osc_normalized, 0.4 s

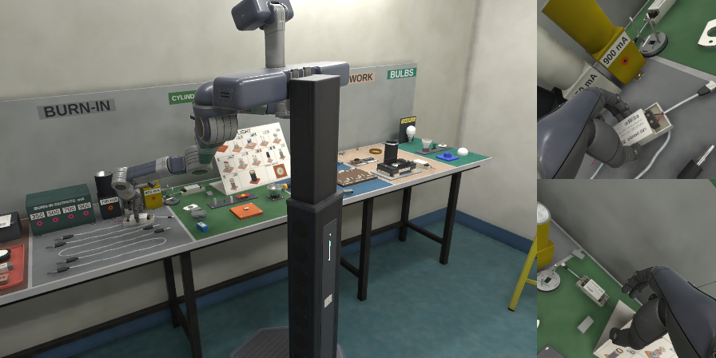R 584 -151 243, 0 0 -100, 98 -17 0, 57, tips 15 11 124, 24 83 125, 6 82 125, -10 40 66, -22 39 60. L 619 201 27, 0 -1 -100, -78 63 0, 39, tips 15 -19 124, 24 -73 125, 7 -73 125, -10 -40 64, -21 -39 58. Base. Camera -749 950 733, 61 -71 -36, -76 -65 -3

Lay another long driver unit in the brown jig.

[0.162, 0.016, -0.186, 0.000, 0.003, -0.065, -0.19, 0.000, 0.000, 0.000, 0.000, 0.000, 0.000, 0.000, 0.000, 0.000, 0.000, 0.000, 0.000, 0.000, 0.000, 0.000, -0.006, -0.007, 0.242, 0.001, 0.001, -0.013, 0.49, 0.000, 0.000, 0.000, 0.000, 0.000, 0.000, -0.006, 0.014, 0.003, 0.001, 0.000, -0.023, -0.002, -0.001, -0.019, 0.000, 0.000, 0.000]
